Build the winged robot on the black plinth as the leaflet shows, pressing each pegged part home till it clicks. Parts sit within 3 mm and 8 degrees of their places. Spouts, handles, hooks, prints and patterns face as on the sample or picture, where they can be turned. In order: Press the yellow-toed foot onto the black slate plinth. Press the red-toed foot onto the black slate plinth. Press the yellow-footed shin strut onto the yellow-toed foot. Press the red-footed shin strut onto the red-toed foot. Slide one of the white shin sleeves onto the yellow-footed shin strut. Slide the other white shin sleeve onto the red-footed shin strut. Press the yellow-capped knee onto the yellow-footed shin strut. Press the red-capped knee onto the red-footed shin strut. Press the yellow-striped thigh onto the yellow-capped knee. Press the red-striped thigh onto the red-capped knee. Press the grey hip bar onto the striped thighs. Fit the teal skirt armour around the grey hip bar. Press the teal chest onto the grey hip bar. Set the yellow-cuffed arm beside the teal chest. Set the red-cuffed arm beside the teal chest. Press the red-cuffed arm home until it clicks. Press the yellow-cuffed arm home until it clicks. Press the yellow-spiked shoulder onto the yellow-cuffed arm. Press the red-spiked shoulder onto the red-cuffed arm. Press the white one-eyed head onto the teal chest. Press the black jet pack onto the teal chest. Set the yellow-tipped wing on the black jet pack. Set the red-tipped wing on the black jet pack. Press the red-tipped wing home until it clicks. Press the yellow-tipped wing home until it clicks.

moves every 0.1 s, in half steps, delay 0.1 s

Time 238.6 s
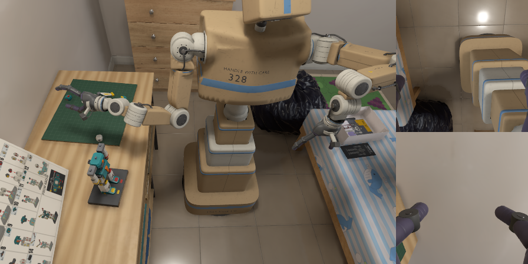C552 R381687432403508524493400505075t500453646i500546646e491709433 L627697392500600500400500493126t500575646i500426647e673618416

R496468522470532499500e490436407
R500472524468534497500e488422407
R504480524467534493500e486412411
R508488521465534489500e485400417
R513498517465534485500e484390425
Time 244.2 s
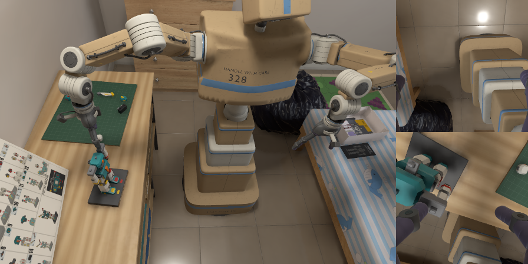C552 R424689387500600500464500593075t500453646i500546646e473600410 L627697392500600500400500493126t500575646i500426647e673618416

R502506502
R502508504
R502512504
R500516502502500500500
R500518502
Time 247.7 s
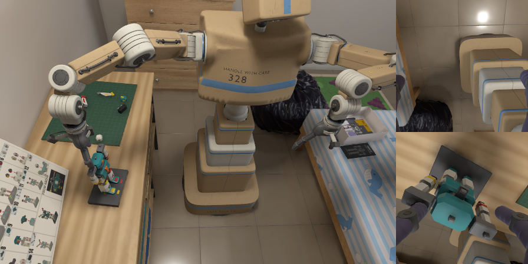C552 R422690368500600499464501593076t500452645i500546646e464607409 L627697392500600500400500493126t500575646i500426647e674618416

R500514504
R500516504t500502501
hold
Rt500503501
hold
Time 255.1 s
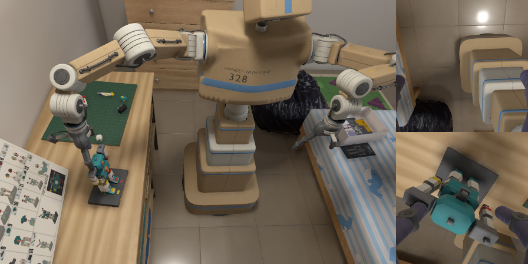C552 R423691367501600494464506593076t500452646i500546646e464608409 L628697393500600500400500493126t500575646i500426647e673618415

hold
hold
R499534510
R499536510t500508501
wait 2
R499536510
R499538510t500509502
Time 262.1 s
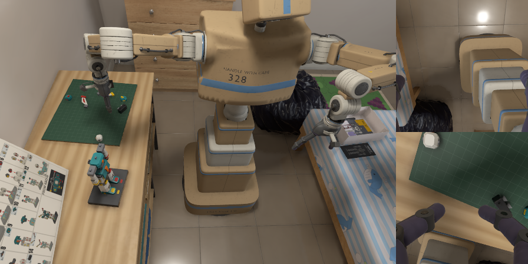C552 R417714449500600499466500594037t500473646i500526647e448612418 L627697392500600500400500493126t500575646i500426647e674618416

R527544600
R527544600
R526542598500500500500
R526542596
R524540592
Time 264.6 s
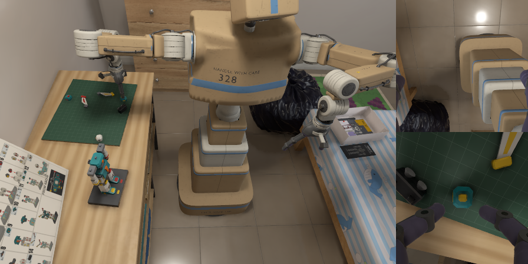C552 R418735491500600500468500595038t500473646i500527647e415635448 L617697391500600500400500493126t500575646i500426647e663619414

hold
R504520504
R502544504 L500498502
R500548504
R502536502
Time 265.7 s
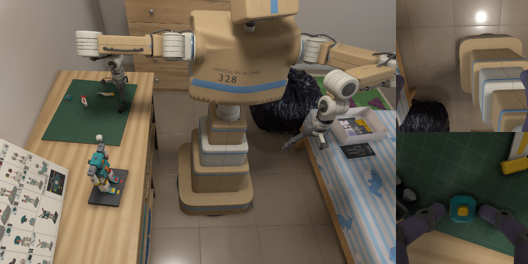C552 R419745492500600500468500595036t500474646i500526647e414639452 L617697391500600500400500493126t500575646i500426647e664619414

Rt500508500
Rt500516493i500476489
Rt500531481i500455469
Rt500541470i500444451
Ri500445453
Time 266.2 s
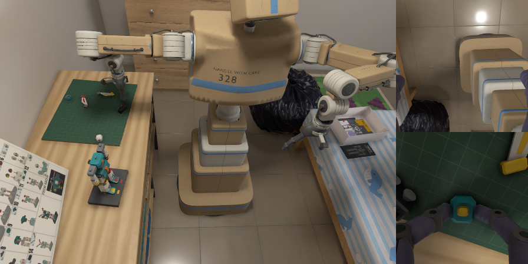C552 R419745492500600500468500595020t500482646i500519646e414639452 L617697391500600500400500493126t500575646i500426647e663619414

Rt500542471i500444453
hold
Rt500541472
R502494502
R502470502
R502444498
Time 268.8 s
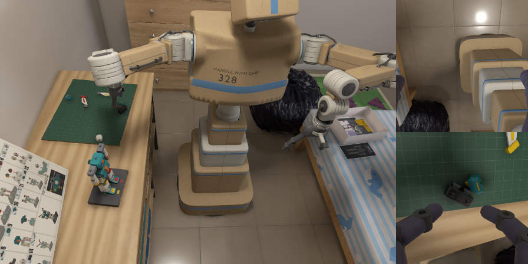C552 R421725468490595528517474595042t500470646i500529647e442628407 L617697391500600500400500493126t500575646i500426647e663618414

R504514502517556531500
R504514502515556533500
R502516504515554535500
R502516504515552539500
R502516504514550541500
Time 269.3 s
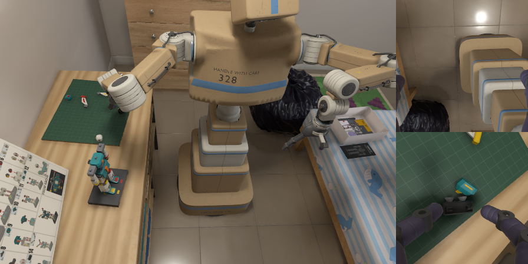C552 R421730469482585549567474570042t500470646i500529647e457640395 L617697391500600500400500493126t500575646i500426647e663618414

R502518502512550543500e555540483
R502522504510548545500
R502520504510540541500
R502510504504524526500
hold
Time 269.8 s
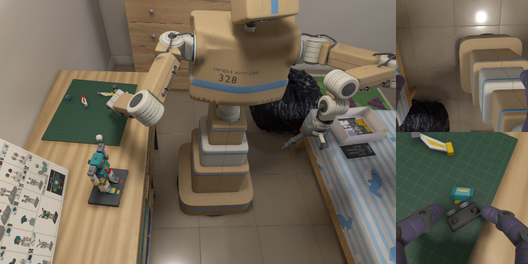C552 R421735470476571566593499536042t500470646i500529647e470653392 L617697391500600500400500493126t500575646i500426647e664618414

hold
hold
R500492502e516510499 L500490502e498494500
R500478500e532518501 L500476502e498480500
R502464500e539516505 L500464504e498466500
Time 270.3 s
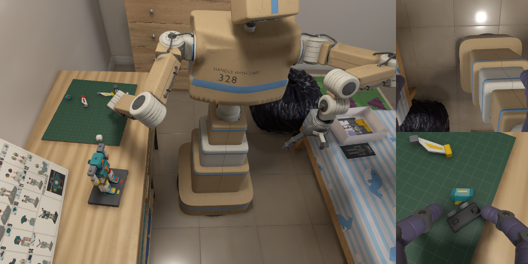C552 R421734470476571566594501534042t500470646i500529647e472654392 L617696391500600500400500493126t500575646i500426647e663618414

R502460502e537512509 L502462504e498462498
R500468504e531518513 L502470504e498472498
Re523526512
hold
hold
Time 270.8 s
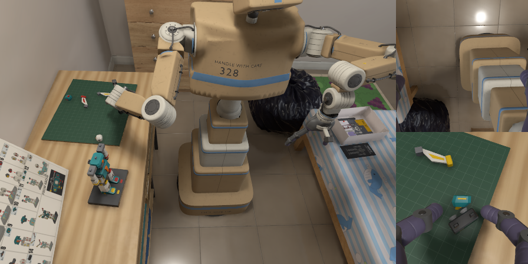C552 R421727470476571566594501534042t500470646i500529647e480660394 L617689391500600500400500493126t500575646i500426647e663610415

hold
hold
R500512502
R500528502
R500534502502500498500
R502530502
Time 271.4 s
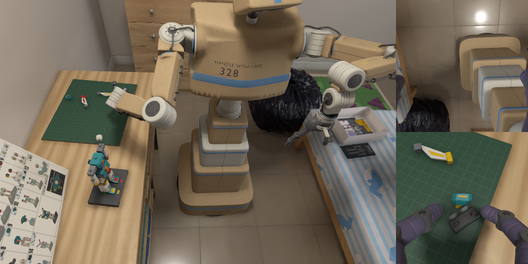C552 R421730470476571566594501534042t500470646i500529647e481662395 L617689391500600500400500493126t500575646i500426647e663611415

R502518502
hold
R500498502
R500498502
R498500504
R495512514
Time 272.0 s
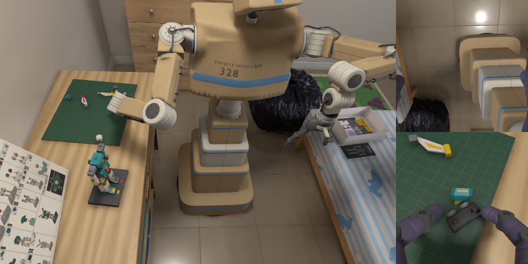C552 R421735470477571566594499534042t500470646i500529647e480665396 L617689391500600500400500493126t500575646i500426647e663611415

R490524527
R489532535498498502500
R489534533
R490528529
R494518523
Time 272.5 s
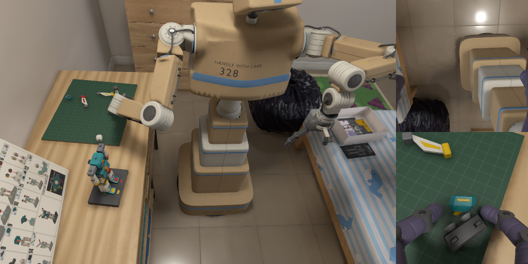C552 R419742476475571566594500535042t500470646i500529647e477672400 L617689391500600500400500493126t500575646i500426647e663611415

R497508512
hold
hold
Rt500506500i500494500
Rt500512500i500488500
Rt500512500i500487500
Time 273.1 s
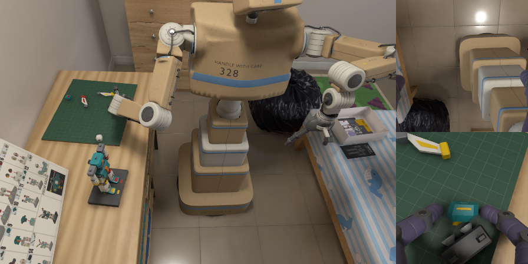C552 R418745479475571566594500535040t500471646i500528647e476675402 L617689391500600500400500493126t500575646i500426647e663611415

Rt500506500i500495500
Rt500515493i500475488
Rt500531482i500453469
Rt500542471i500443452
Rt500541473i500445455
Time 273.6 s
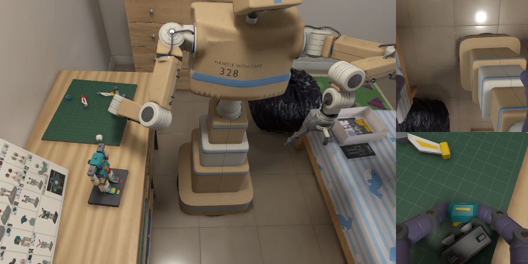C552 R418745479475571566594500535026t500478646i500521646e476675402 L617689391500600500400500493126t500575646i500426647e663611415

Rt500542473i500444454
Rt500541474
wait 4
R500498500
hold
R500498502
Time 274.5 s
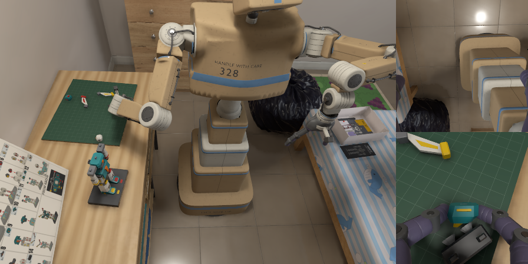C552 R417745478475571566594500535024t500480645i500521646e476675402 L617689391500600500400500493126t500575646i500426647e663611415

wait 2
R500476502
R500452502
R502430502
R502416502
R500406502
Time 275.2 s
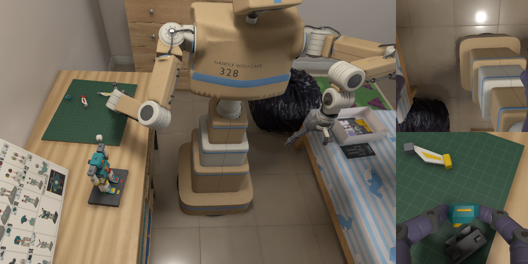C552 R417736478475571566594501535024t500480645i500521646e475670399 L617689391500600500400500493126t500575646i500426647e663611415

R500402502
R500404504
R502410504
R502426504
R502446502
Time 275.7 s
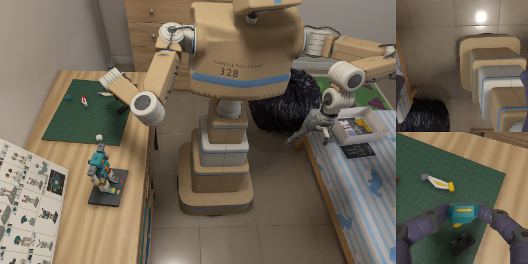C552 R417712478475572565594501535024t500480645i500521646e471655394 L617689391500600500400500493126t500575646i500426647e663611415

R500470502
hold
R500496504
hold
hold
B503499500
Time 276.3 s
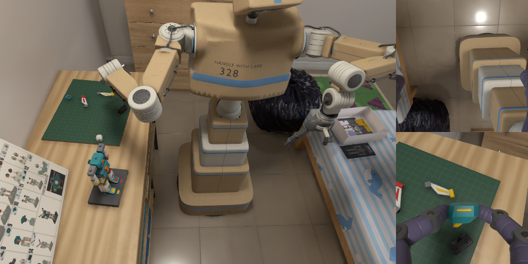C552 R417705479475571566594500535024t500480645i500521646e470649393 L617689391500600500400500493126t500575646i500426647e663611415

B509498500
B516498500
B522497500
B528495500
B534494500
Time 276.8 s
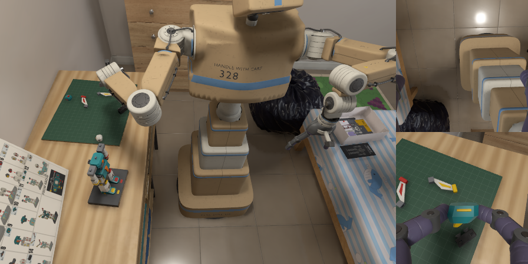C552 R417705473475571566594500535024t500480645i500521646e470649387 L617689385500600500400500493126t500575646i500426647e663611408

B538494500
B542493499
B544492499
B546492500
B546492500
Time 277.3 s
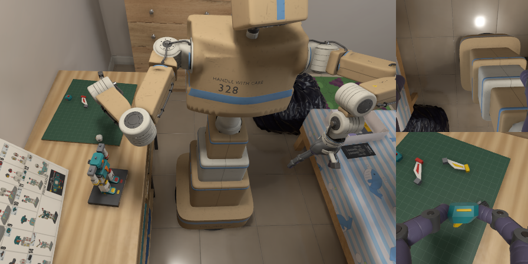C552 R415705453475571566594500535024t500480645i500521646e468649366 L615689365500600500400500493126t500575646i500426647e661611388

B545493500
B544493500
B542493500
B539493499
B535494499
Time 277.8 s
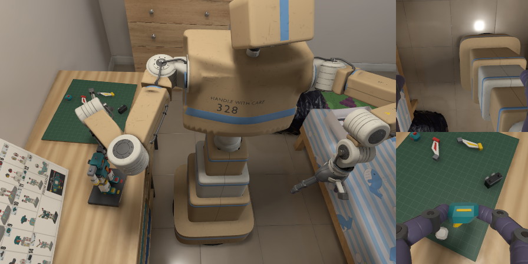C552 R413705429475571566594500535024t500480645i500521646e465649343 L612689341500600500400500493126t500575646i500426647e659611364

B529495500
B523496500
B517497500
B510499500
hold
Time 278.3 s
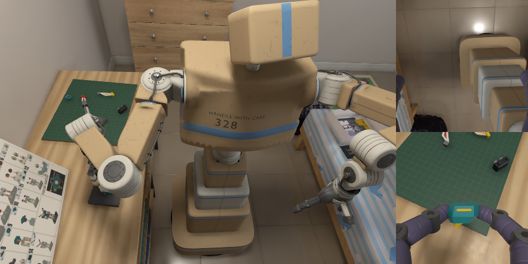C552 R411705414476571566594500534024t500480645i500521646e464649328 L611689326500600500400500493126t500575646i500426647e657611350

hold
hold
hold
hold
R502472496500500498500
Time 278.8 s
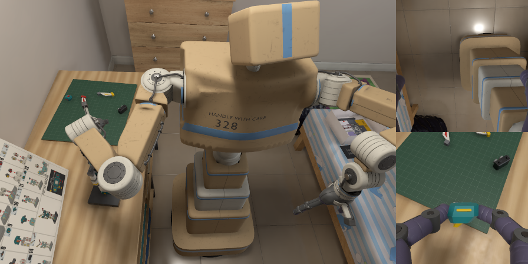C552 R411705414476571566594500534024t500480645i500521646e464649327 L611689325500600500400500493126t500575646i500426647e657611349

R503448492499500492500
R506446477500498476500
R507458463498494458500
R508466455496492448500
R508474455495492446500
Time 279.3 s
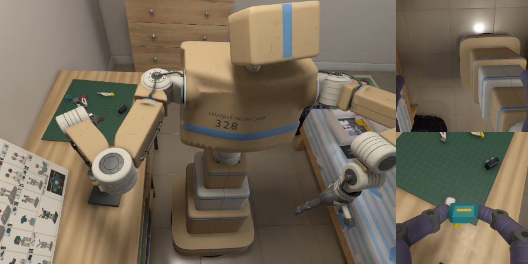C552 R412695408486575565592485536024t500480645i500521646e462637326 L611689325500600500400500493126t500575646i500426647e657611349

R509480459494492448500
R509484461490492449500
R509486461486492449500
R507488463484492451500
R507488463482492451500
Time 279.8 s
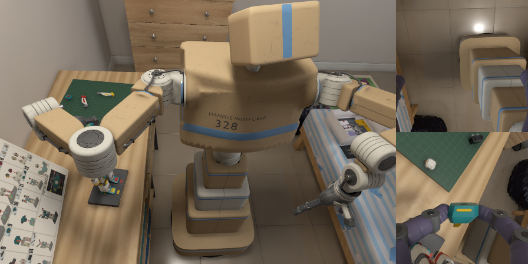C552 R415691396519579559573449546024t500480645i500521646e451623331 L611689325500600500400500493126t500575646i500426647e657611349

R507490465478492452500
R509490467476492454500e434440568
R509490467474494454500e429440582
R509488465472494456500e428450594
R507490465470494456500e425466607
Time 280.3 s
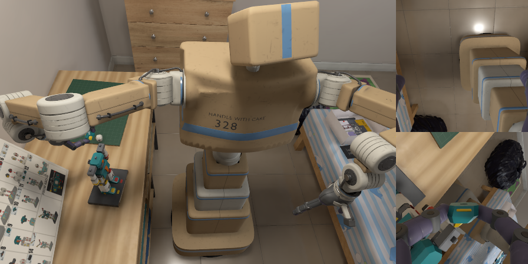C552 R417688386548574546542434562024t500480645i500521646e435609347 L611689325500600500400500493126t500575646i500426647e657611349

R509490465468496459500
R509490465466498459500
R509490465465498461500
R511492463463498463500e449540611
R511492469469500470500e479516560
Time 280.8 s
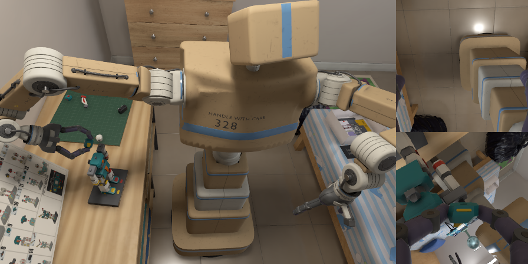C552 R419686376573562529516444581024t500480645i500521646e416607377 L611689325500600500400500493126t500575646i500426647e657611349

R510492475476500478500e501490514
R508492481478500482500e507484493
R508492481479502484500e503498490
R508492473472502480500e494520495
R509492463462504475500e484542499
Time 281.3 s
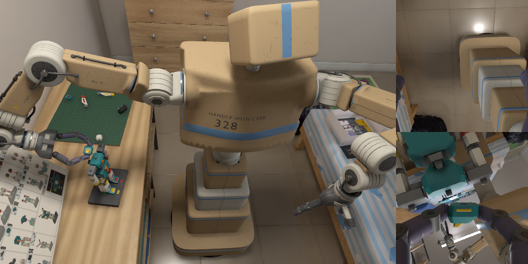C552 R422685368585550515506463593024t500480645i500521646e414608384 L611689325500600500400500493126t500575646i500426647e657611349

R512494455457506472500e482554502
R516500450460506473500e482560502
R513514459470506482500t500540475i500444453e486556497
R508526475485504493500
R505518492
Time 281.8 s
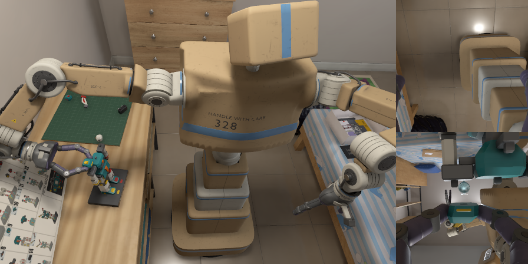C552 R424685355595532497505494600024t500480645i500521646e410621384 L611689325500600500400500493126t500575646i500426647e657611349

R504506500
hold
hold
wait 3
R504494504
hold
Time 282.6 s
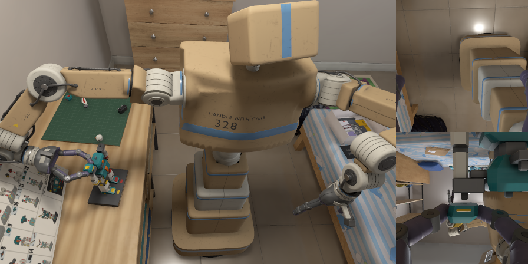C552 R425688354595531496506496600024t500480645i500521646e409624384 L611689325500600500400500493126t500575646i500426647e657611349

hold
R502498504500500498500
hold
R504498502
R504498502
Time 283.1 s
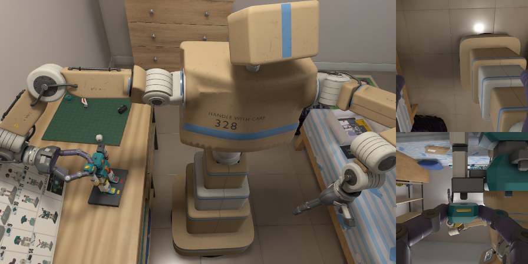C552 R425688354595530496506496600024t500480645i500521646e409624384 L611689325500600500400500493126t500575646i500426647e657611349

R504502504
R504506504
R504506504
R502506504
R502506504
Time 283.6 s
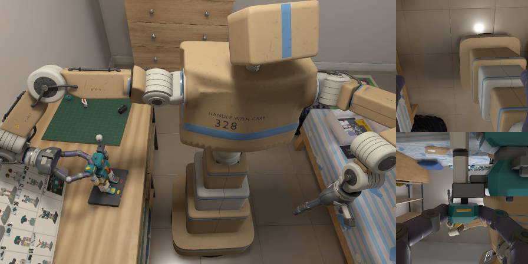C552 R425689354595530496506496600024t500480645i500521646e409625384 L611689325500600500400500493126t500575646i500426647e657611349

hold
hold
hold
R502500502
R502504502
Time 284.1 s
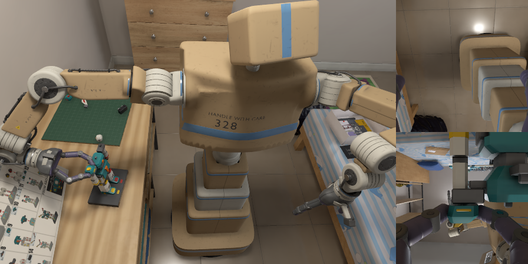C552 R425690354595530496506496600024t500480645i500521646e409626384 L611689325500600500400500493126t500575646i500426647e657611349

R502506504
R502510504
R502514504
R502516504t500541473i500444454
hold
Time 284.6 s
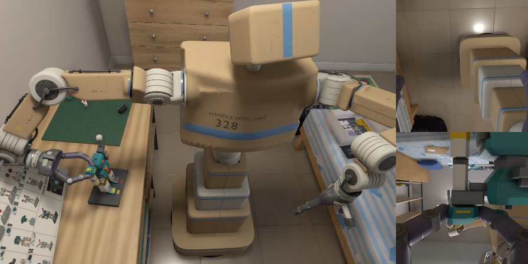C552 R425691353595530496505496600024t500480645i500521646e409627384 L611689325500600500400500493126t500575646i500426647e657611349

R501514506
hold
hold
R503516506
R503518506
R501518506498502502500
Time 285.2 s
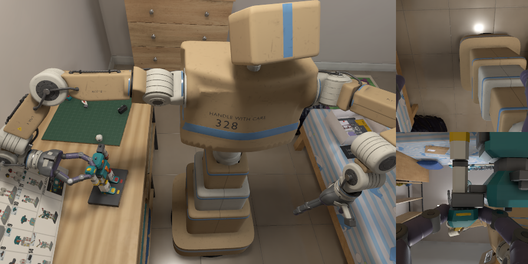C552 R426692353596529496505496600023t500481644i500521646e409628384 L611689325500600500400500493126t500575646i500426647e657611348

hold
hold
hold
R498520504
R498522504
hold
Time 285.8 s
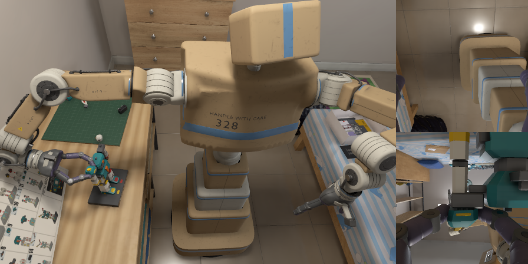C552 R426692353596529496506496600023t500481644i500521646e409629384 L611689325500600500400500493126t500575646i500426647e657611348

hold
hold
R498516504
R499508506
R501502506
R500496504
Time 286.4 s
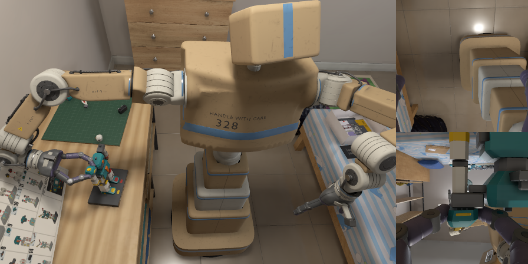C552 R425692354596529496506495600023t500481644i500521646e409628384 L611689325500600500400500493126t500575646i500426647e657611348

R502496504
R502496504
hold
hold
Rt500532483i500453470
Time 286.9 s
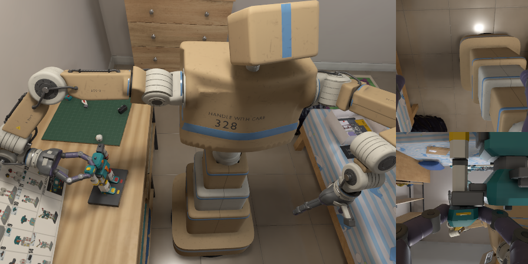C552 R425691354595530495506496600023t500481644i500521646e409627385 L611689325500600500400500493126t500575646i500426647e657611349

Rt500512496i500481494
Rt500499500i500501500
Rt500497500i500502500
Rt500495500i500504500
Rt500492501i500506500
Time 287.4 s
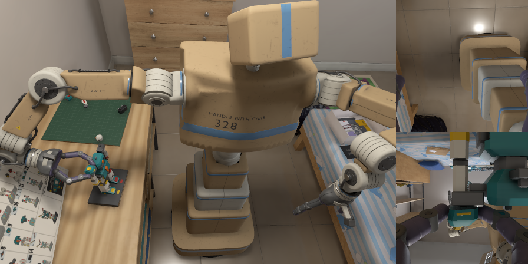C552 R425691354595530495506496600030t500477645i500524647e409627385 L611689325500600500400500493126t500575646i500426647e657611349

Rt500493501i500506500
Rt500496501i500504500
Ri500501500
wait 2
R478486504498498502500
R456476506496496504500
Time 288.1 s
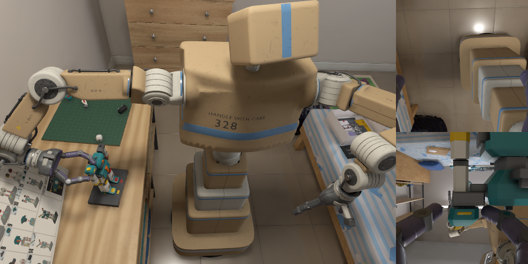C552 R425691354595530495506496600042t500470646i500530647e409627385 L611689325500600500400500493126t500575646i500426647e657611349

R464474505485488517500
R484476503474478528500t500505500i500495500
R500476502471472533500
R506478503473470532500t500505500i500495500
R508480503474468530500t500505500i500495500
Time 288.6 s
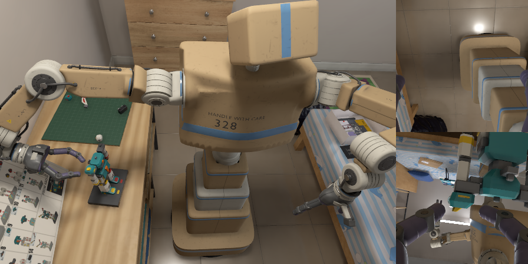C552 R418686354589546502491511599035t500474646i500526647e411617382 L611689325500600500400500493126t500575646i500426647e657611349

R510482501474466530500t500505500i500495500
R512484501476464530500t500505500i500495500
R512484501478464530500t500505500i500495500
R514484501480462528500t500505500i500495500
R514486501480460526500t500505500i500495500
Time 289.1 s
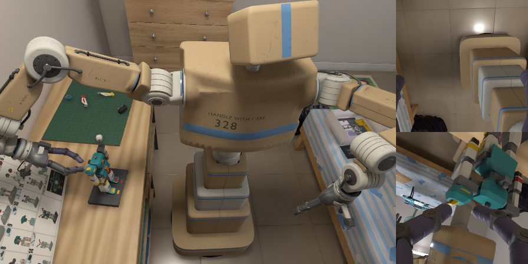C552 R420683354570570515457525587021t500481646i500519647e420598378 L611689325500600500400500493126t500575646i500426647e657611349

R514486503482458526500t500504500i500495500
R514486503484458525500t500504500i500495500
R514486501488458525500t500505500i500495500e576456453
R514488501490458523500i500495500e586464445
R516488501492456523500t500505500i500495500e593472442
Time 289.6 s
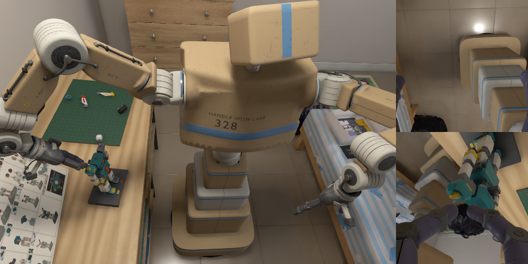C552 R422681354543586525422522559007t500488646i500512647e437584369 L611689325500600500400500493126t500575646i500426647e657611349

R518488500494456521500t500505500i500495500e592478450
R520492502496454520500i500495500e591484456
R518498502498456520500t500510495i500484492
R514508503499462516500t500525485i500463475
R508518503501470512500t500521488i500469480
